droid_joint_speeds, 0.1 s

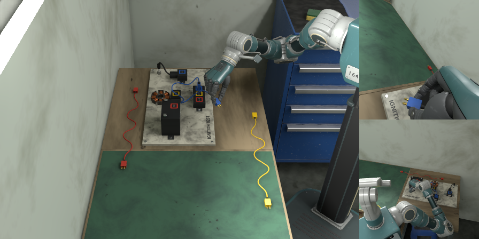R joints -31 37 48 133 61 -70 1, 363 -382 147, 22 8 -97, 98 -2 22, 7, tips 16 31 124, 16 60 126, 7 45 62, -10 43 56, -22 42 51. Torso joints 739. Base. Camera 1327 398 1096, -54 -54 -65, -71 71 -1

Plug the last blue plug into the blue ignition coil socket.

[-0.31, -0.04, 0.61, -0.27, 0.48, 0.07, -1.13, 1.00, 0.000, 0.000, 0.000, 0.000, 0.000, 0.000, 0.000, 0.000, 0.000, 0.000, 0.000, 0.000, 0.000, 0.000, 0.000, 0.000, 0.000, 0.000, 0.00]
